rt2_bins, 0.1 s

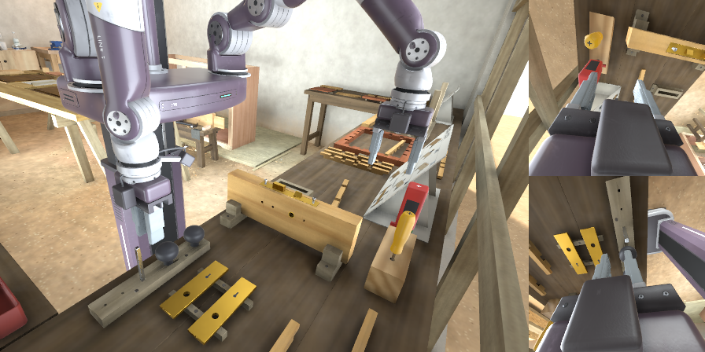R 238 -256 152, 1 0 -100, -100 1 -1, 28. L 571 123 279, 2 1 -100, -100 -1 -2, 68. Base. Camera 639 -494 504, -48 75 -45, 82 56 7

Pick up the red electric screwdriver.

0 130 129 128 127 129 128 180 130 129 127 127 129 128 71 143 139 128
